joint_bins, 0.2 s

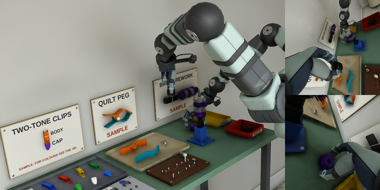R joints 114 14 29 85 6 -4 -50, 597 -84 24, 0 0 -100, 78 63 0, 55, tips 12 5 105, 20 72 106, 5 73 105, -8 34 55. L joints 167 37 21 115 19 -30 -53, 466 185 275, 0 0 -100, -72 70 0, 22, tips 12 -22 104, 20 -56 105, 5 -57 105, -8 -36 47. Torso joints 657. Base. Camera -406 1071 641, 72 -62 -29, -67 -74 -8

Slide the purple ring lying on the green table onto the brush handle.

125 127 128 126 127 129 128 127 128 134 128 128 127 127 128 127 128 128 128 128 128 128 128 128 128 128 128 23 128 128 128 128 128 128 128 128 128 128 128 128 128 128 128 128
